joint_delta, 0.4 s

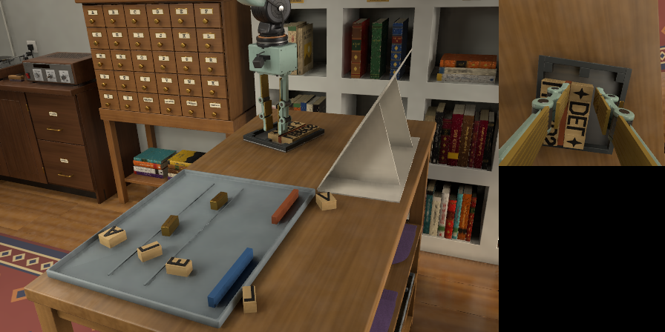R joints 36 63 67 0 50 163, 828 -586 57, 0 0 -100, 32 95 0, 45. Torso joints 221. Camera -442 -1117 533, 82 40 -41, 42 -91 -6

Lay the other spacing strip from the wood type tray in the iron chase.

R526464555499478351540
